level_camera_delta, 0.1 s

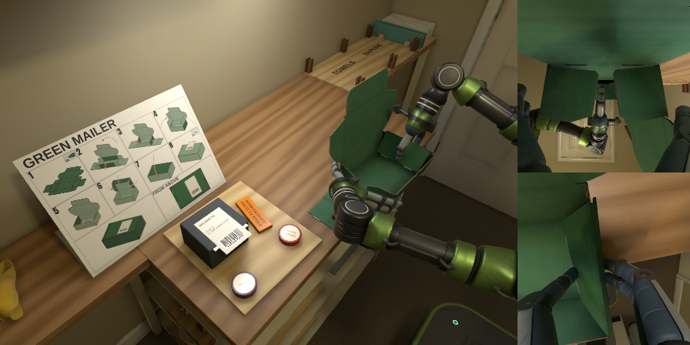R 463 673 835, 3 99 12, 72 -10 69, 32, tips 0 -44 145, 12 5 146, -12 5 145. L 299 667 676, 63 40 66, -69 -9 72, 126, tips 0 103 127, 12 -101 129, -12 -102 129. Base. Camera 720, 1 68 73, 100 -1 0

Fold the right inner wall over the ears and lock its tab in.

R500501500500500500485t500525496i500480489m500485492 L511503512501500500500t500500500i500499499m500500500 B500500500
